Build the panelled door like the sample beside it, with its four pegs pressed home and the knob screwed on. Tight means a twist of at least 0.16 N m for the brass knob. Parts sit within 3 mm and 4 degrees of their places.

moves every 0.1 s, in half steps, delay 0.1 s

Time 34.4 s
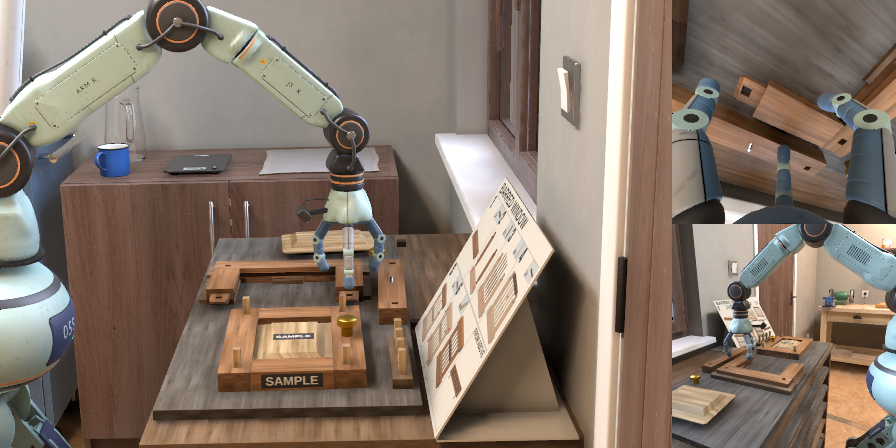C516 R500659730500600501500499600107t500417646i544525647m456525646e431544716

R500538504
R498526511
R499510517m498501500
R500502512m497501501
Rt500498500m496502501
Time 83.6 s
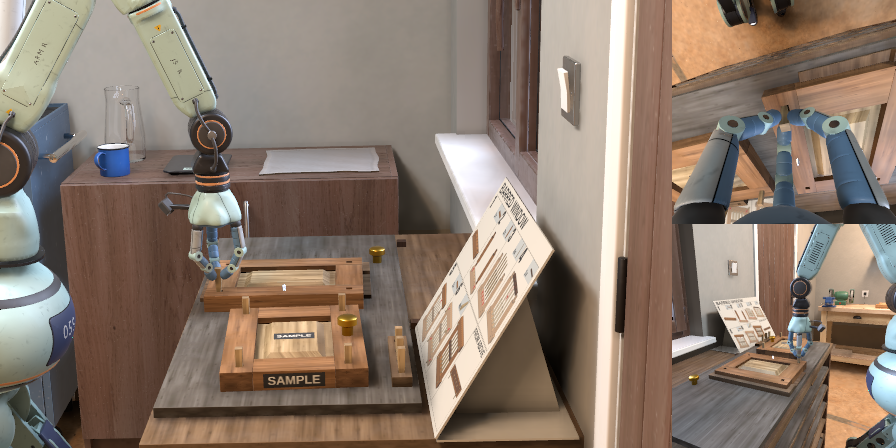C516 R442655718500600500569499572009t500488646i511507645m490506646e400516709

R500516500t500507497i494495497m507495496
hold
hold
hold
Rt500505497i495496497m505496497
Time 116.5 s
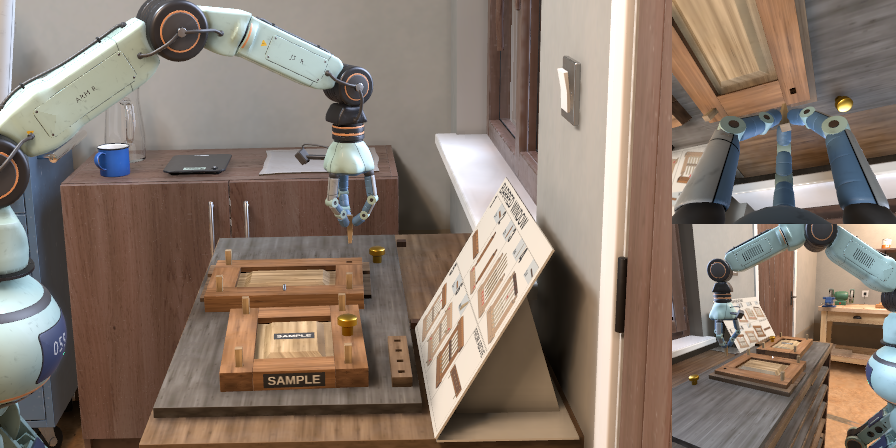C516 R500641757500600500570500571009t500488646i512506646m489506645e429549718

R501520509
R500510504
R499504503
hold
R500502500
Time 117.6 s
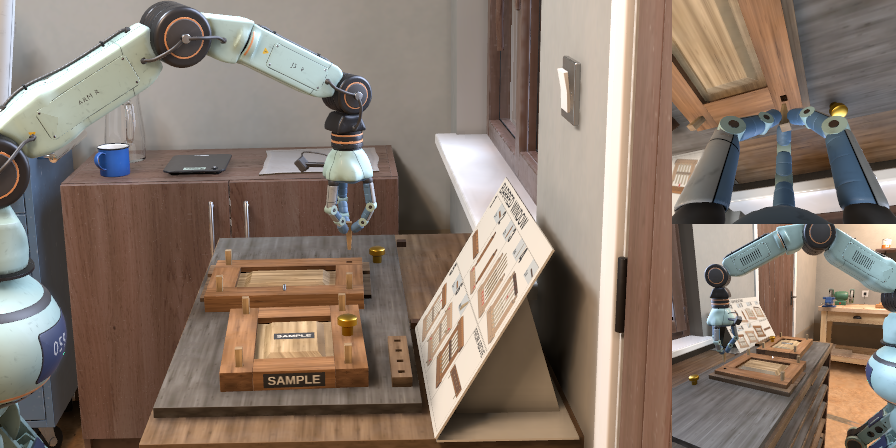C516 R500646758500600501571499570009t500488646i512506646m489506645e429551719

R499530498500502500500
R500528500
R500526500
R500526500
R502524499
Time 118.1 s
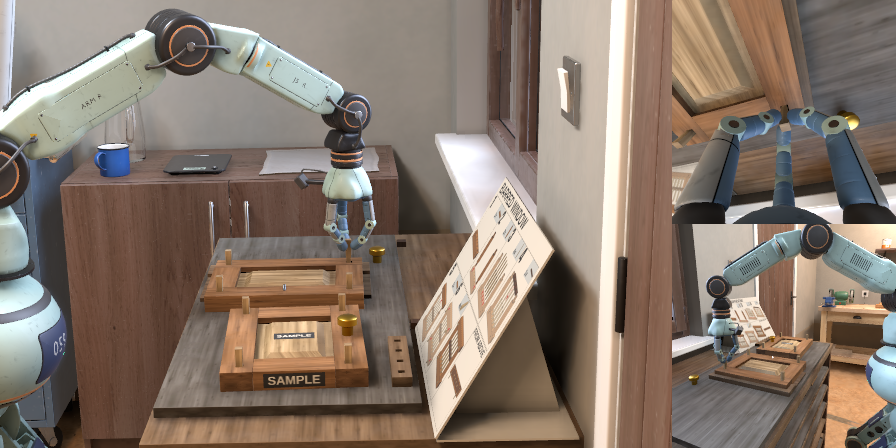C516 R500654758500600501572500570009t500488646i512506646m489506645e431554720

hold
R500504500
hold
hold
Rt500504498i496497498m503497498
Rt500499500i499500500m501500500
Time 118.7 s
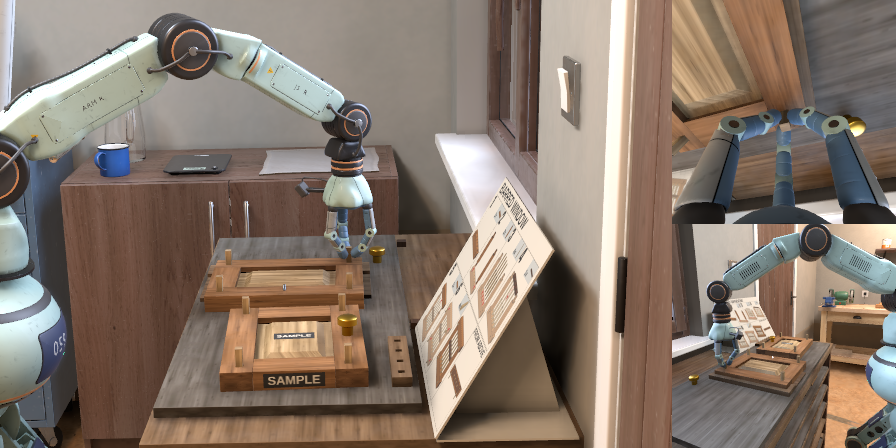C516 R500657758500600501572499570009t500488646i512506646m489506646e432556720

Rt500498500i502501500m498501500
Rt500497500i503502500m497502500
hold
Rt500497500m499501500
Rm499501500
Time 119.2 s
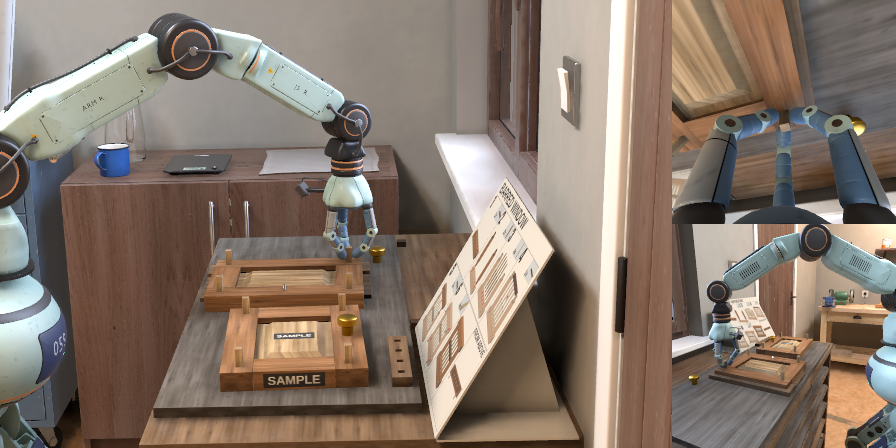C516 R500657758500600501572499570017t500483647i515508646m486508646e432556720

Rm499501501
R500492500
R500476500i501501501
R505470504
R516476514
R519490519
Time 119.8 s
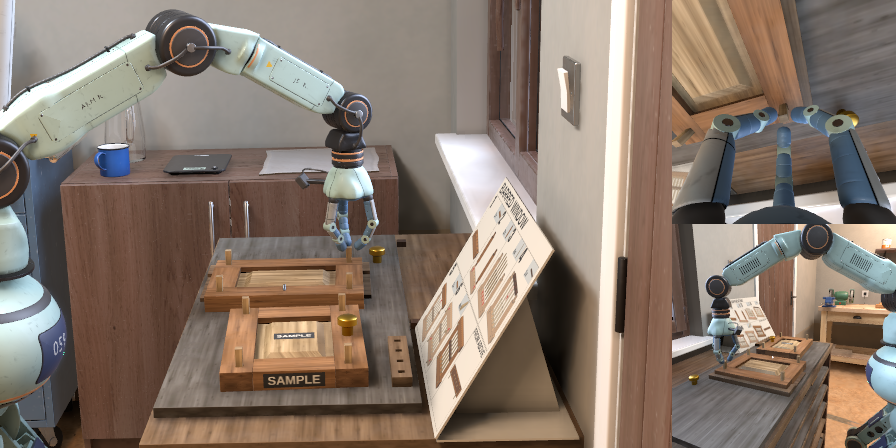C516 R501652759500600501572499570019t500482647i516509647m485509647e431555720

R514506515
R508516509
R506524506
R506534506
R506546506
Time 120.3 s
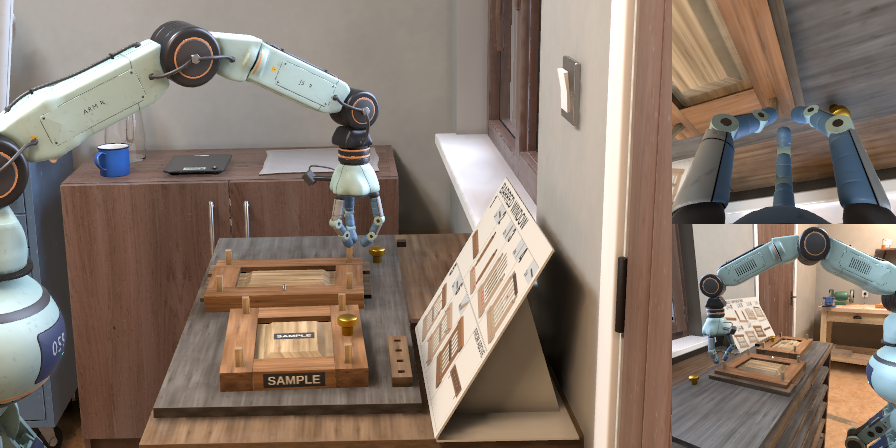C516 R503653761500600500572500570020t500482645i516509647m485509647e433560722

R507548507t500500502
R509548506
Rt500500503
hold
Rt500500504
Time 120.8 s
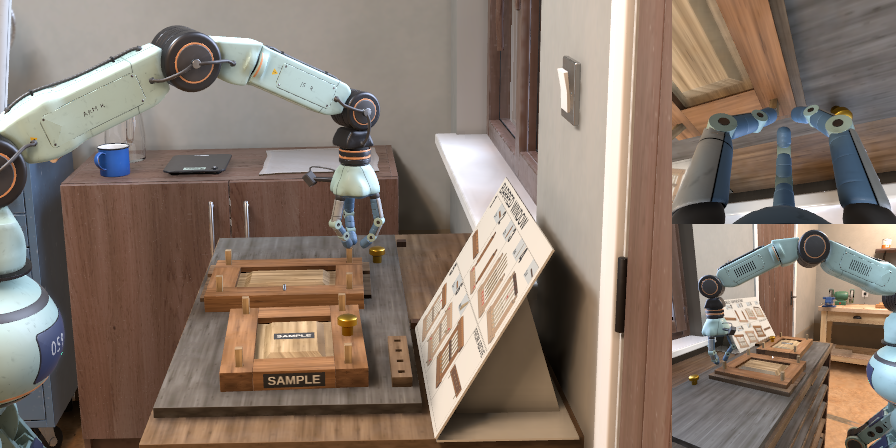C516 R503653761499600499572502569020t500482645i516509647m485509647e434562723

R509540506
R510526508t500500504
R510510508
R506488506504500495500
R504474502
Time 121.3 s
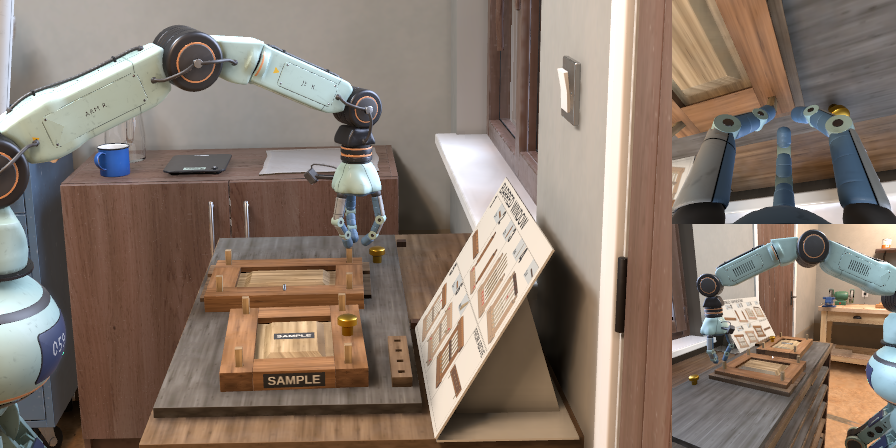C516 R504652762498600499572502570021t500479649i516509647m485509647e433561723

R501464502t500502499
R500474500t500500498
R500488500t500500498
hold
hold
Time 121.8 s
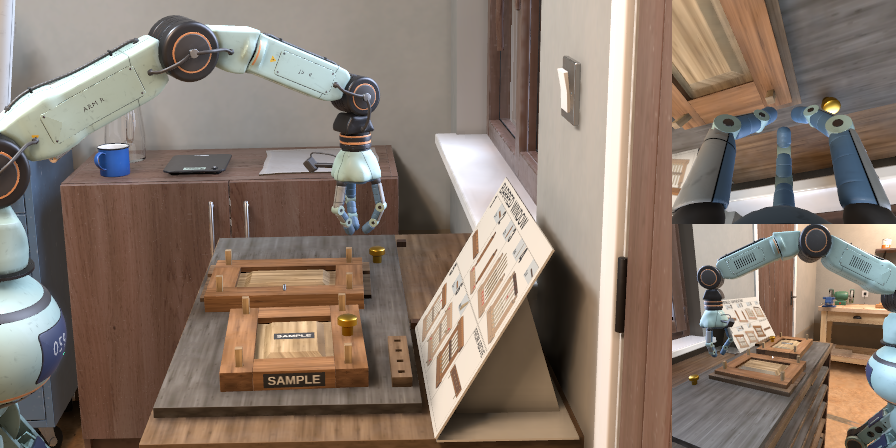C516 R504646762500600501572499569020t500482647i516509647m485509647e432557721

hold
B500502500
B500507500
B500513500
B500520500
B500526500
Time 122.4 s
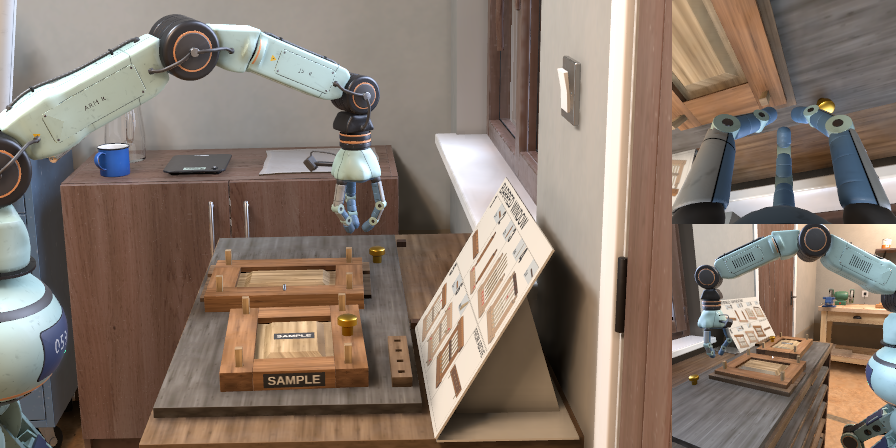C516 R504646766500600501572499569020t500482647i516509647m485509647e432557724

B500531499
B500533499
B499534500
B499533500
B500531499
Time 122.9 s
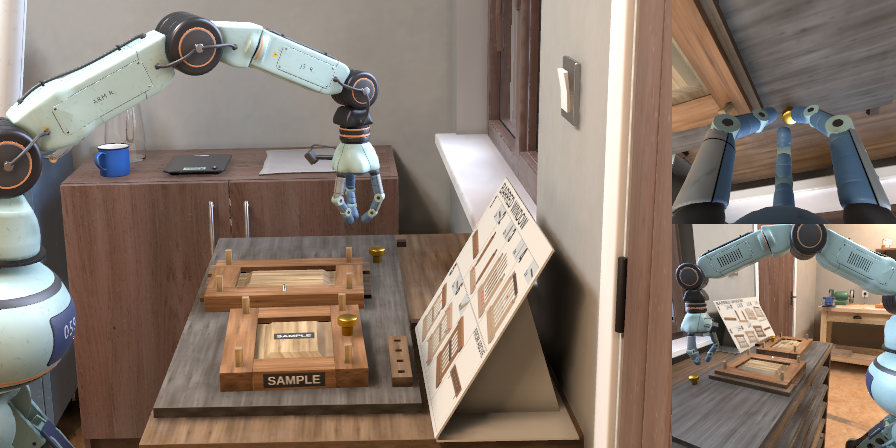C516 R504646783500600501572499569020t500482647i516509647m485509647e431557740

B500527499
B500523500
B500517500
B500510500
hold
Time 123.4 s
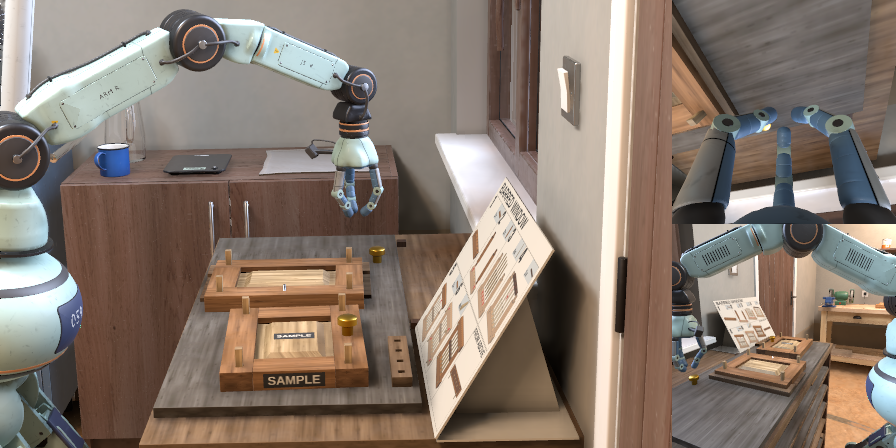C516 R504646796500600501572499569020t500482647i516509647m485509647e431557755

hold
R512502481500488500500t500498500i502501500m498501500 B500500500
R526504462500472500500t500486500i512507500m488507500
R540510447500460500500m488507500
R545516436500454500500
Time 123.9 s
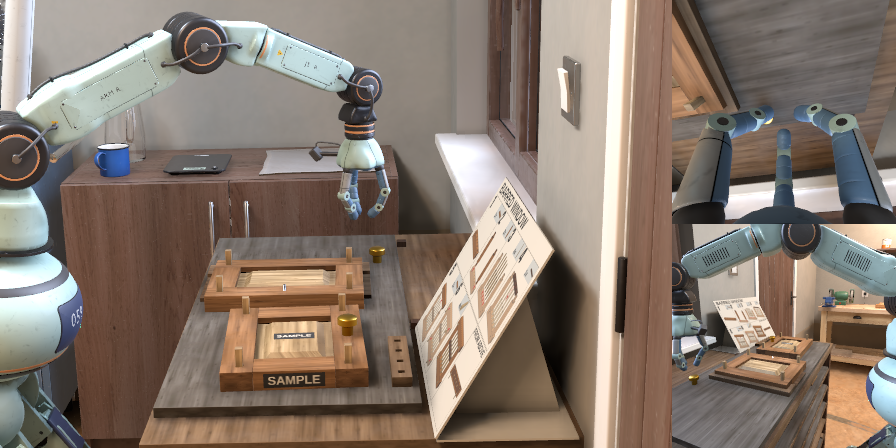C516 R509647789500600501559499581039t500471647i524514647m477513647e434559752

R534524450500464500500
R517528478500482500500
R507522493
R502512496499498498500
hold
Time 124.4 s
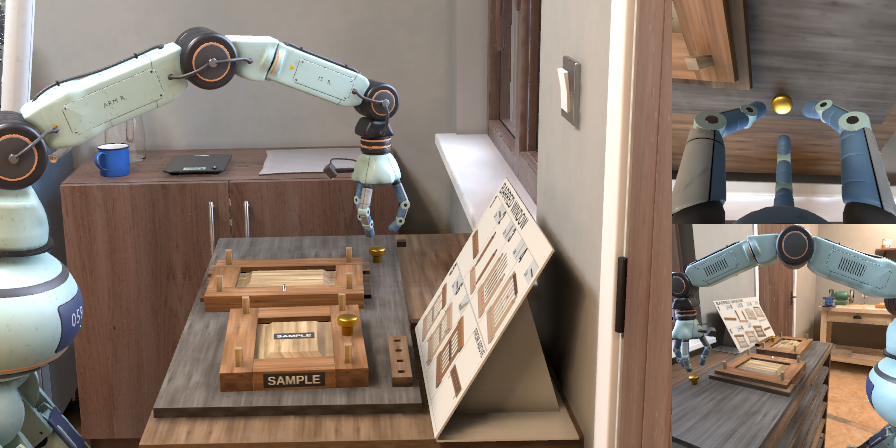C516 R514652782500600501543499590047t500468647i528516647m473516647e437564749

hold
hold
R501502502
hold
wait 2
R499514498
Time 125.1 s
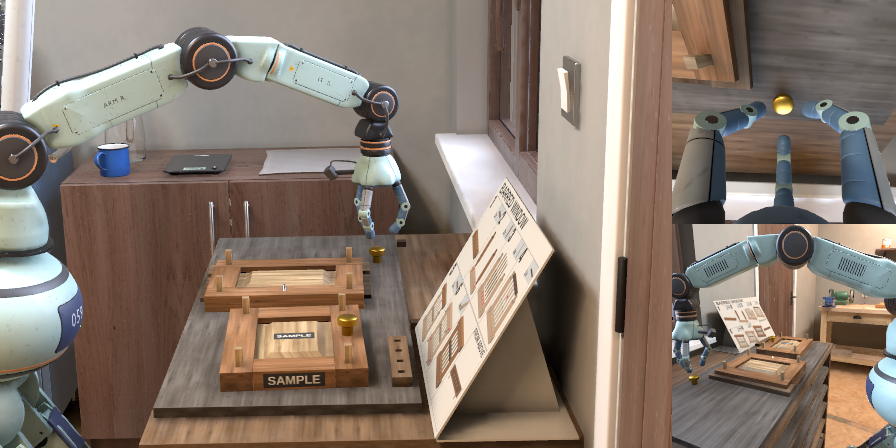C516 R514653782501600501543499590047t500468647i528516647m473516647e437564749

R499530498
R499538498
R500536500
R500534500
R500530500
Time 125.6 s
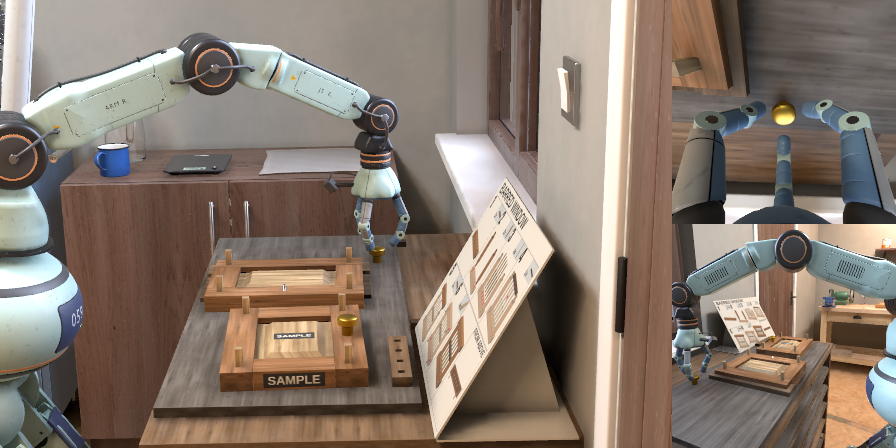C516 R514661782501600501543499590047t500468647i528516647m473516647e439568750

R500518500
R500506500
hold
hold
Rt500505500i495497500m505497500
hold
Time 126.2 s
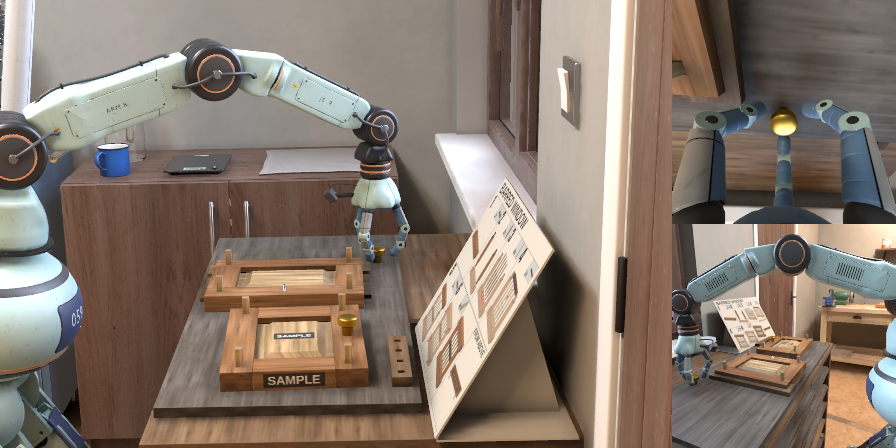C516 R514664782501600501543499590047t500468647i527516647m473516647e439570750

Rt500505500i495497500
Rt500505500i495497500m505497500
Rt500505500i495497500m505497500
Rt500505500i495497500m505497500
Rt500505500i495497500m505497500
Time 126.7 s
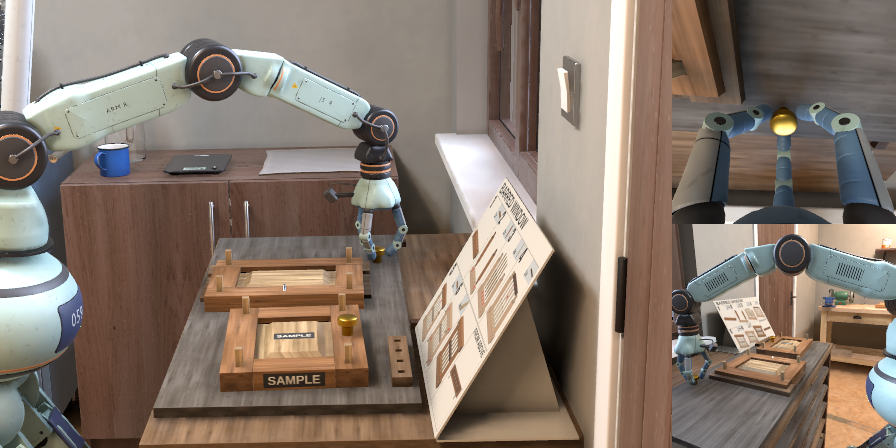C516 R514664782501600501543499590031t500476647i520512647m480512647e439570750

Rt500503499i495497498m505497498
Rt500510495i487493493m513493493
Rt500516492i480488488m520488488
R500490500t500518491i478487486m522488486
R500468500t500517492m521488487
R499444498500498500500i479488487
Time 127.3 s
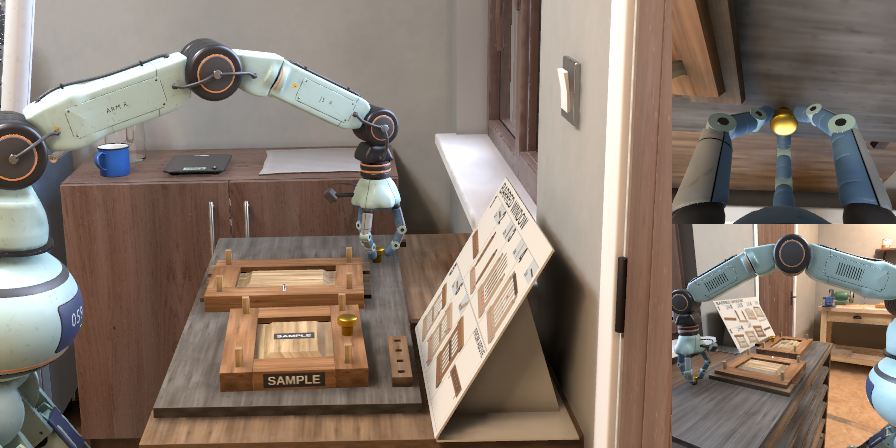C516 R514663782501600501543499590025t500479646i518510646m482510646e439568750

R498422497500496500500m521488488
R484426479500482500500
R464446447498458501500
R447474420498440501500
R437490408500428500500
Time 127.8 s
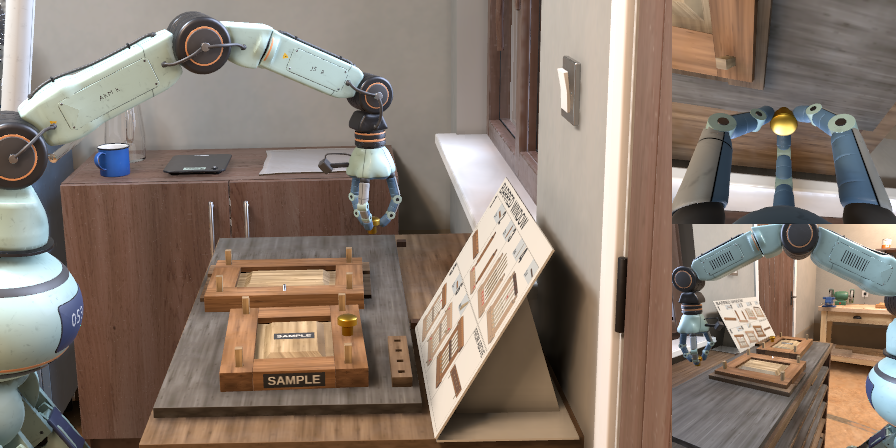C516 R509647774501600500523500597025t500479646i518510646m482510646e432550743

R432498404501422502500
R432498401499422503500
R431498399498420501500
R431500402498420501500
R431500402498420501500
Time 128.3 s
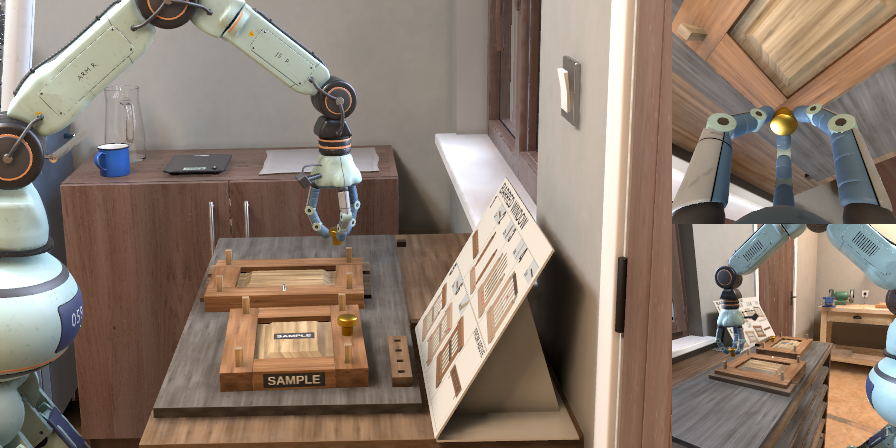C516 R491646747501600501453500588025t500479646i518510646m482510646e421532729

R431498399500420500500
R436498406500424500500
R440500413498428501500
R453508433498444501500
R473518461498468501500
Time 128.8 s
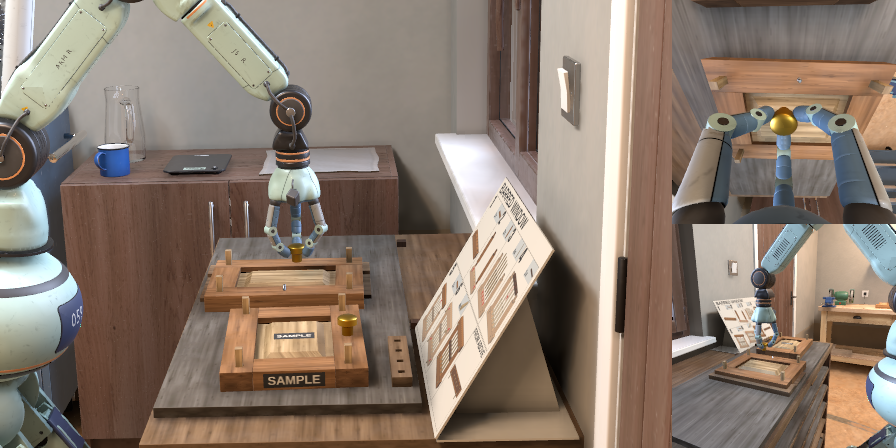C516 R474646721501600501407500537025t500479646i518510646m482510646e411523719

R488520481498484501500
R497514492
R499506498
R499502498500498500500
hold
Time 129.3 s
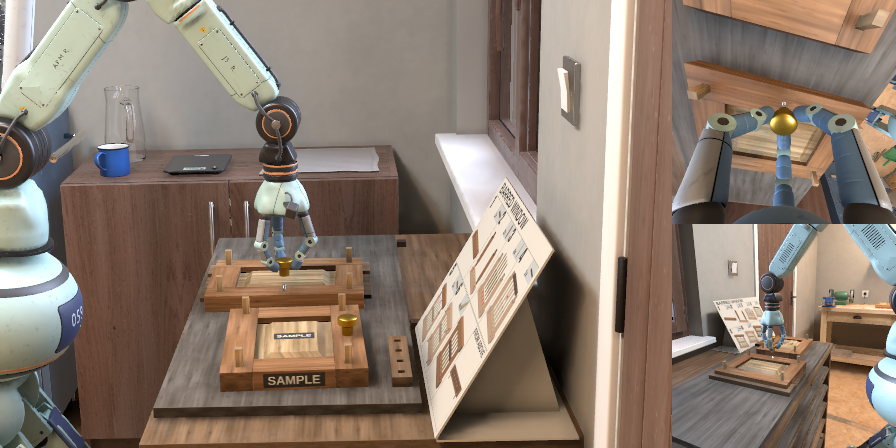C516 R472650717500600501404500526025t500479646i518510646m482510646e412524718

R500500500
hold
hold
R500508500
R501518497
R501518497
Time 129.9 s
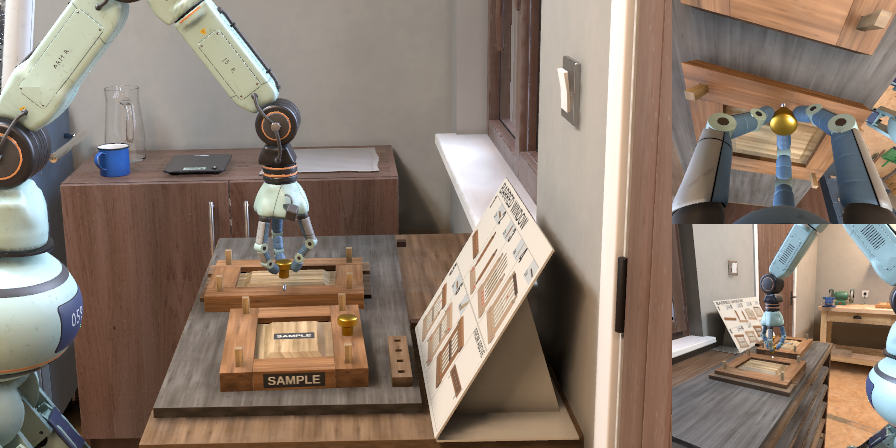C516 R472652717500600501403500526025t500479646i518510646m482510646e414525718

R500512500
R499508503
R499508506
R499508503
R500510500
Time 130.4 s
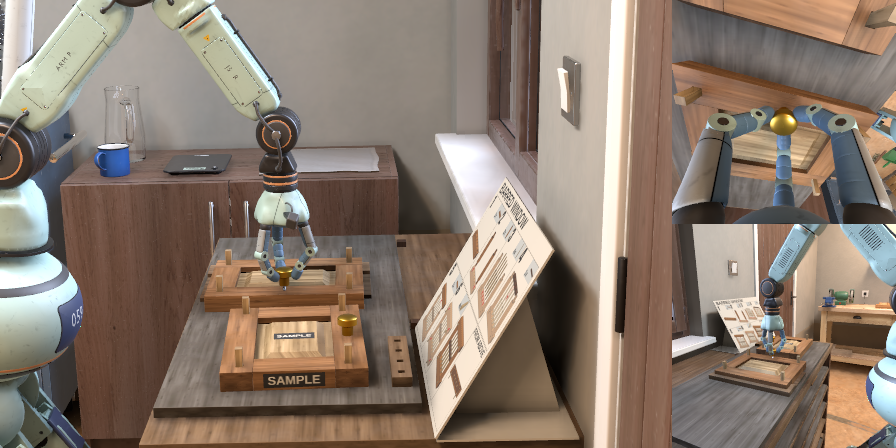C516 R472655718500600501403500526025t500479646i518510646m482510646e415526718

R499508498
R500506500
hold
R500502500
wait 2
R500502500500546500500
R500502500500592500500
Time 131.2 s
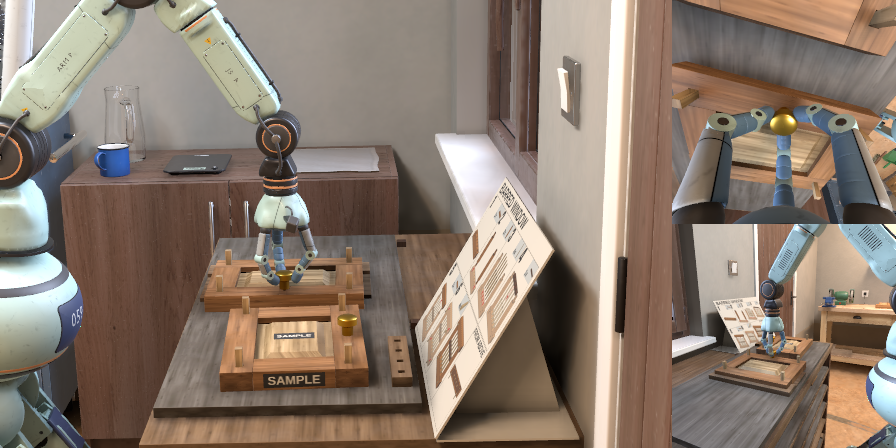C516 R472656717500600501403500526025t500479646i518510646m482510646e416527718

R500502500500610500500
R500502500500614500500
R500502500501616502500
R500502500501614502500
R500504500498610501500
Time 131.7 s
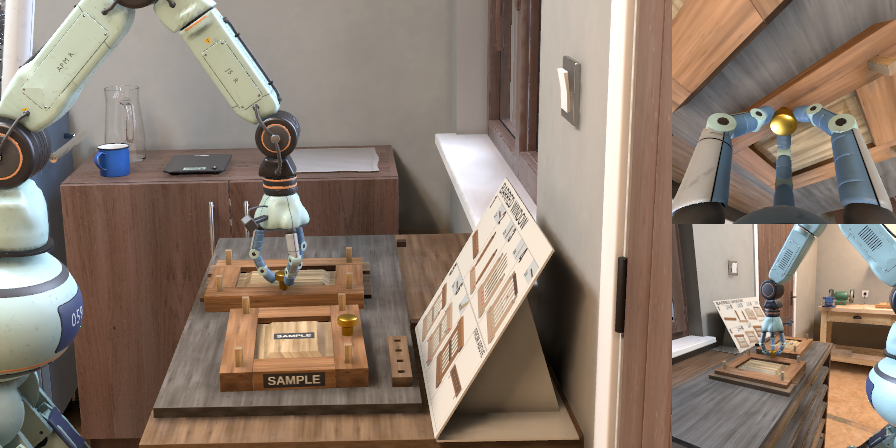C516 R472656717500600501476499597025t500479646i518510646m482510646e416527718

R500504500498610501500
R500502500501612502500
R499502498503614501500
R499504498500614500500
R498502501500614500500
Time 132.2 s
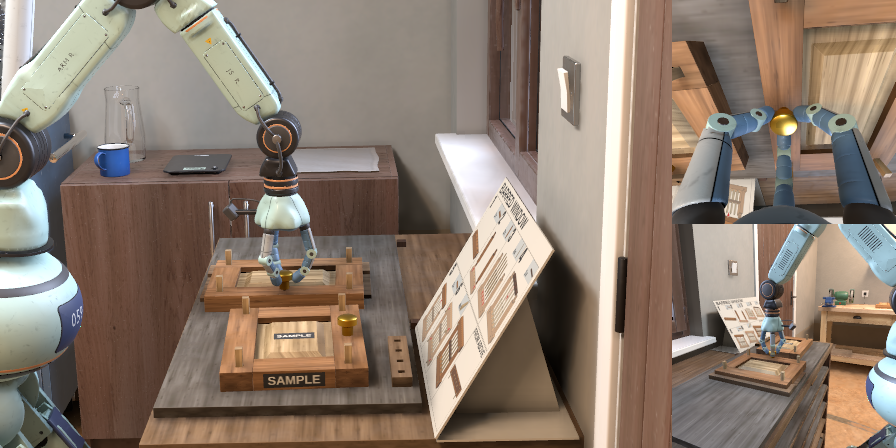C516 R472656717500600501563499578025t500479646i518510646m482510646e416527718

R498502501500612500500
R500504500501612502500
R500502500501612502500
R498502501500610500500
R498502501500612500500
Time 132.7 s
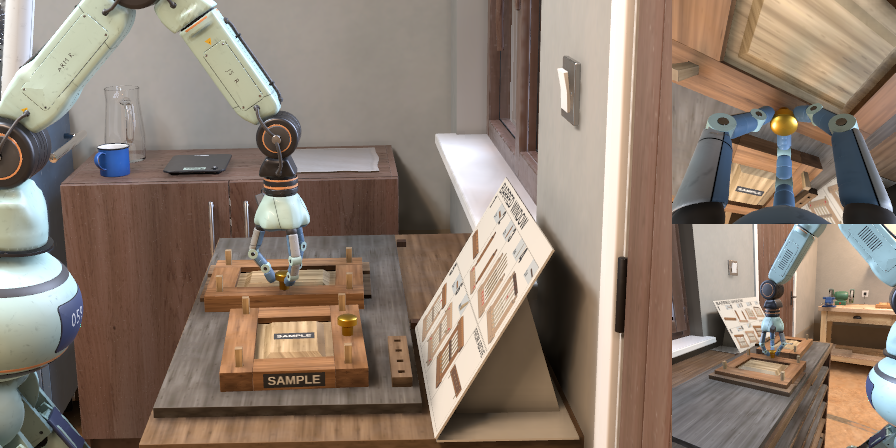C516 R472656717500600501596500474025t500479646i518510646m482510646e416527718

R500502500500612500500
R500502500500614500500
R500502500500612500500
R500502500501612502500
R500502500501612502500
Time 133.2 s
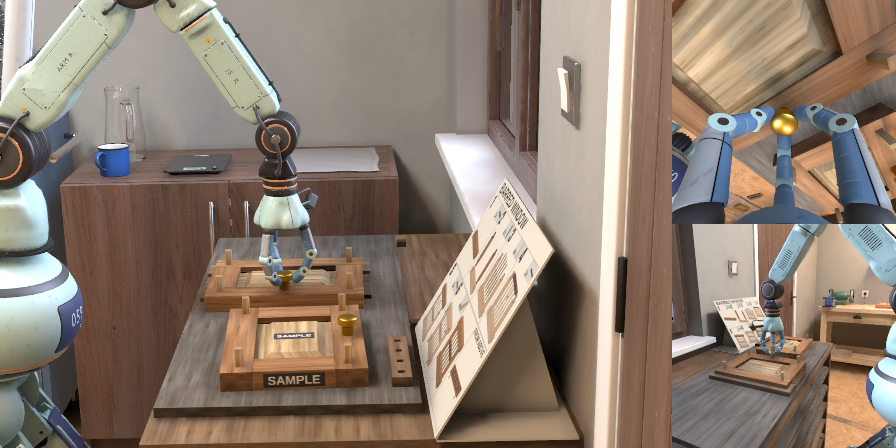C516 R472656717501600500526500404025t500479646i518510646m483510646e416527718

R500502500500614500500
R500502500500614500500
R500502500500612500500
R500502500500612500500
R500502500498612501500
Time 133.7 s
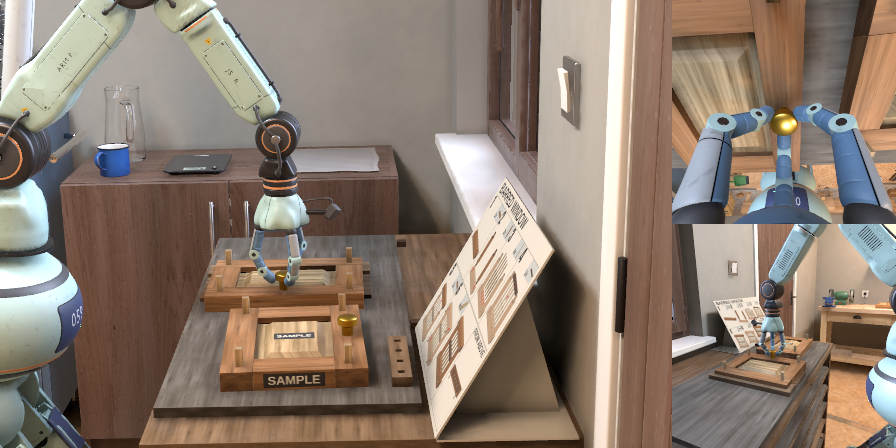C516 R472656717501600501437501422025t500479646i518510646m482510646e416527718

R500502500498606501500
R500502500500566500500
hold
Ri478489488m520487489
hold
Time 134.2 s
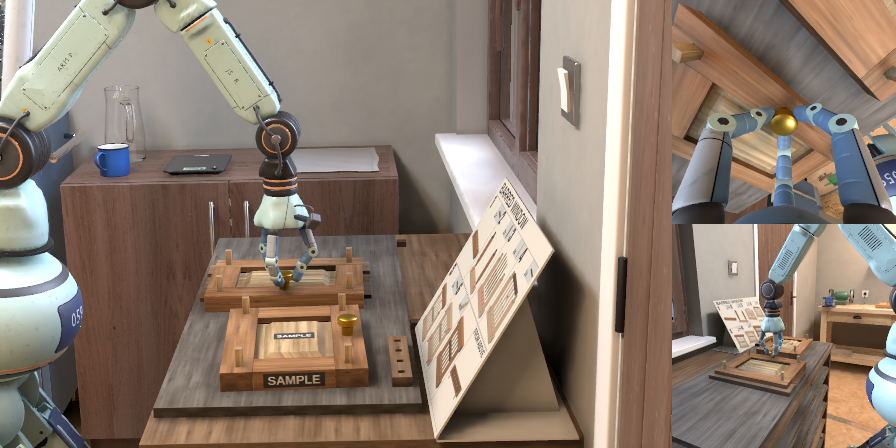C516 R472656717501600500402501482025t500479646i518510646m482510646e416527718

R500504500t500513494i483492491m515490492
Rt500504499i494497498m506497498
Rt500499500i501500500m499501500
Rt500497500i503501500m498502500
Rt500495500i504502500m496502500
R500502500t500493500i506504500m494504500
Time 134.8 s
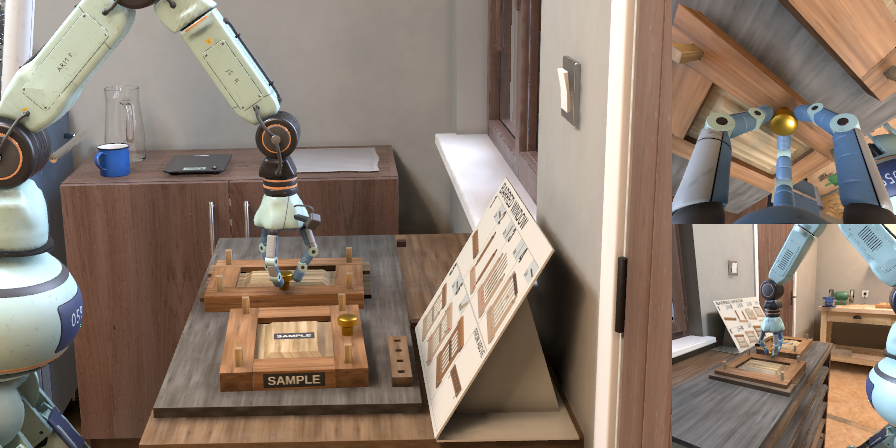C516 R472657717500600500402500482031t500476646i520511646m480512647e416527718

Rt500495500i505503500m495503500
R500500500500500500500t500498500i503502500
R500500500500492500500
R501498502500454500500
R501494502500412500500
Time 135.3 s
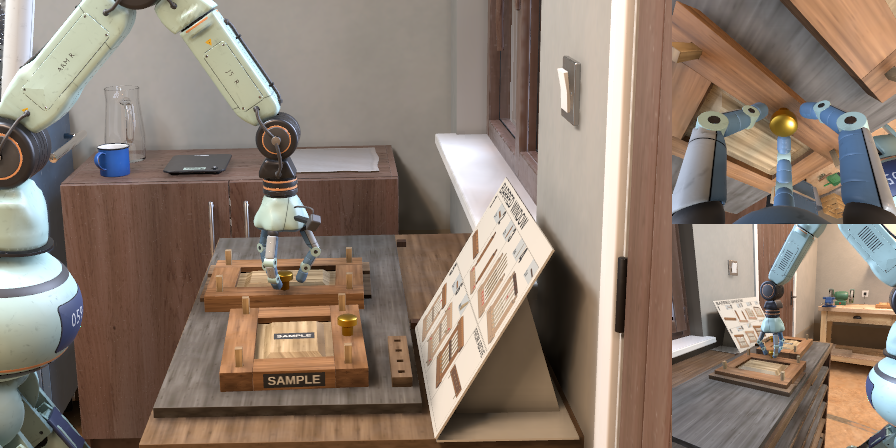C516 R472657717500600500403500475042t500471646i525515647m475515647e416527718

R501496502500392500500
R500498500500388500500
R500500500500388500500
R500500500500390500500
R500502500500388500500
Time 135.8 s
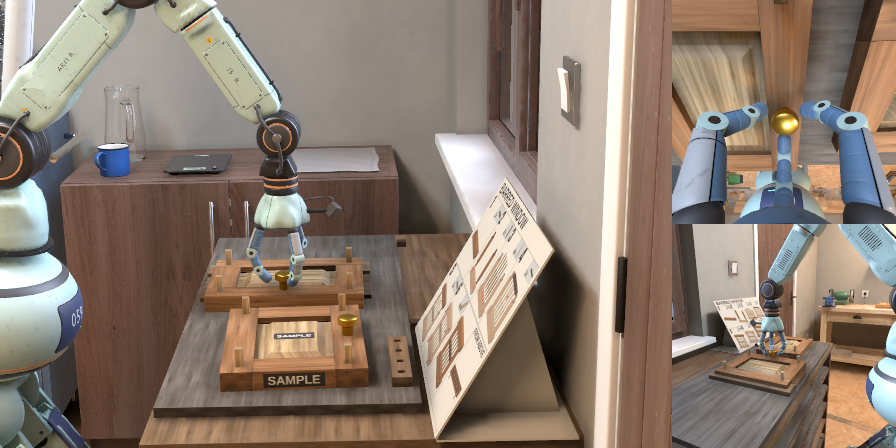C516 R472656718500600500469500405043t500471646i526515647m475515647e416527718

R500502500502388499500
R500500500502388499500
R501498497500388500500
R500500500500388500500
R500500500500388500500
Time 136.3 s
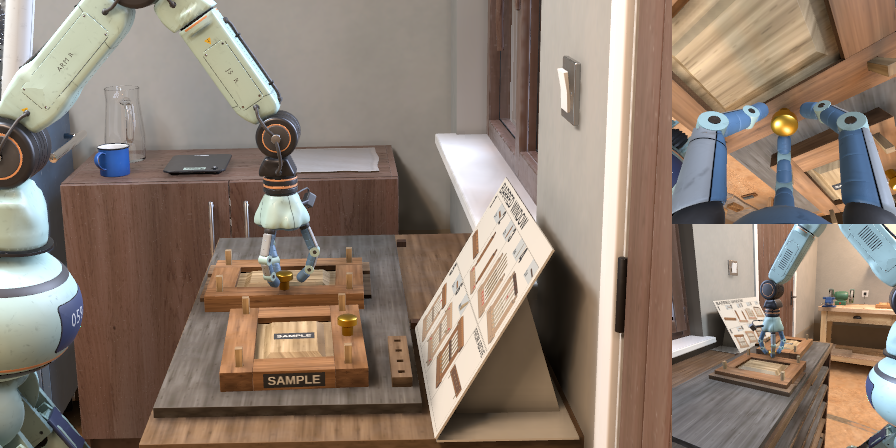C516 R472656718500600501567500425043t500471646i526515647m475515647e416527718

R500500500500388500500
R500500500500388500500
R500500500500390500500
R500500500500386500500
R500500500500388500500
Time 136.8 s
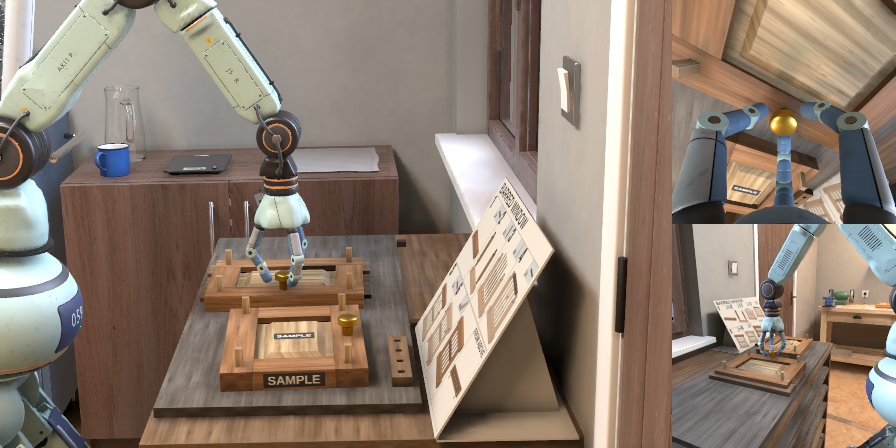C516 R472656718500600501598500520043t500471646i526515647m475515647e416527718

R500500500500388500500
R500500500500388500500
R500500500500388500500
R500500500500388500500
R500500500500388500500
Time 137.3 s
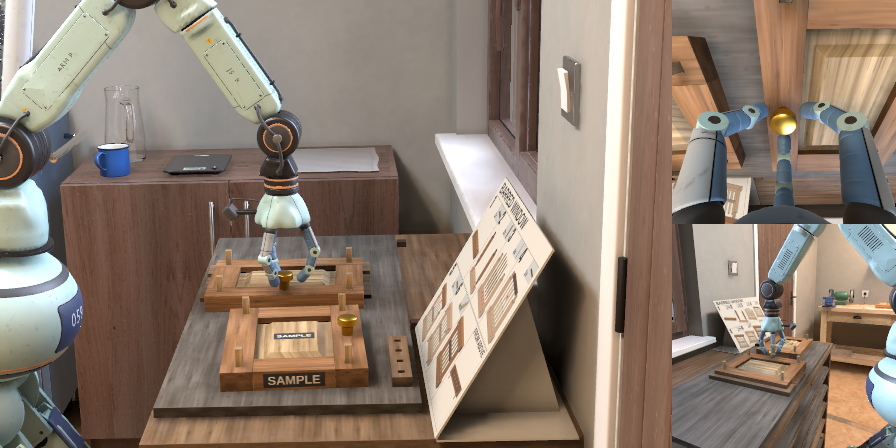C516 R472656718500600500542500591043t500471646i526515647m475515647e416527718

R500500500500388500500
R500500500502386499500
R500500500502390499500
R500500500499390498500
R500500500499388498500
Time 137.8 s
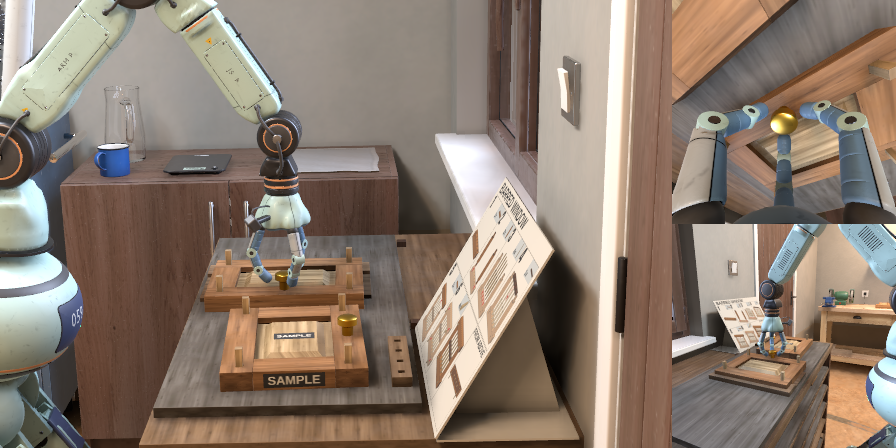C516 R472656718500600501443499582043t500471646i526515647m475515647e416527718

R500500500500396500500
R500500500500434500500
R500502500500476500500
hold
R500500500
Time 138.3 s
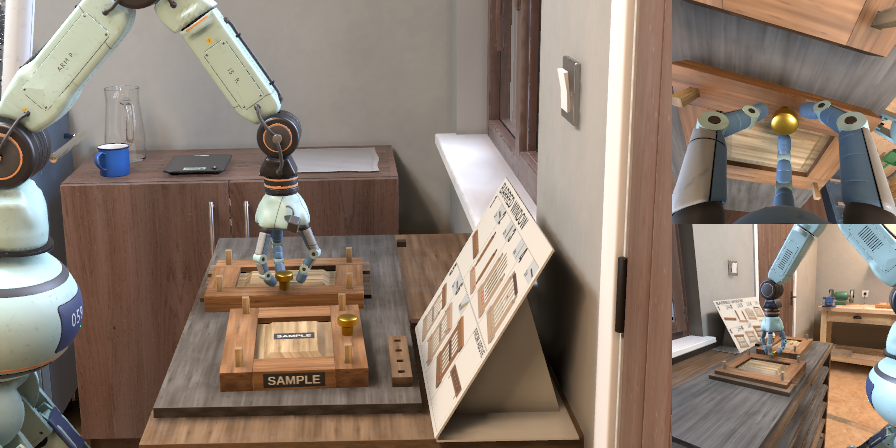C516 R472656718500600500403500524043t500471646i526515647m475515647e416527718

Rt500505500i496498500m504497500
hold
Rt500505500i496498500m504497500
Rt500505500i496498500m504498500
Rt500505500i496498500m504498500
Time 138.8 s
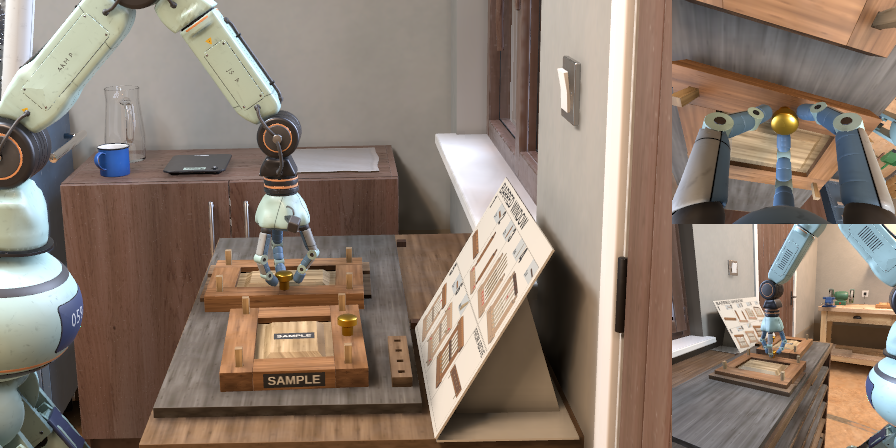C516 R472656718500600500403500524033t500476646i522513647m479512647e416527718

Rt500502500i496497500m504498500
Rt500499500i500500499m505498500
Rt500504498i495497498m504498498
Rt500511495i488493494m511494494
Rt500513495i485491493m513493493
R500500500500508500500
R500500500500546500500m512493494
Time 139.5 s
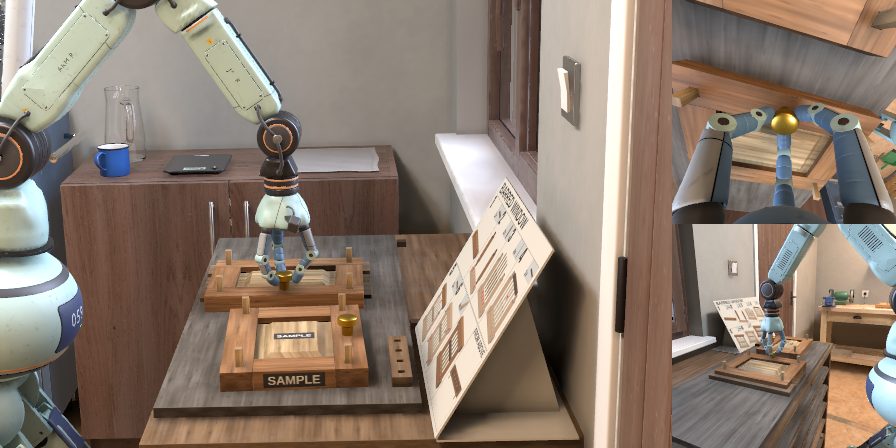C516 R472656718500600500404500526026t500480646i520511646m483510646e416527718

R500500500500588500500m512492494
R498500501500608500500
R498500501500612500500t500512495i484491493m514491493
R498500501500612500500t500514494i482491491m515490491
R498500501501612502500t500516493i481490490m517489490
